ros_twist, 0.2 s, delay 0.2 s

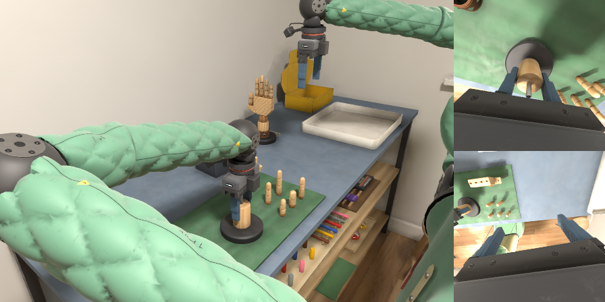R 526 -492 341, 0 0 -100, 0 -100 0, 110. L 554 -133 73, 0 1 -100, 0 -100 -1, 46. Camera 180 493 603, 50 -75 -44, -84 -54 -3

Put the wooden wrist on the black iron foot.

right_twist: {linear: {x: 0.000, y: 0.000, z: 0.000}, angular: {x: 0.00, y: 0.00, z: 0.00}}
right_gripper: {position: 0.110}
left_twist: {linear: {x: 0.000, y: 0.000, z: 0.000}, angular: {x: 0.00, y: 0.00, z: 0.00}}
left_gripper: {position: 0.062}
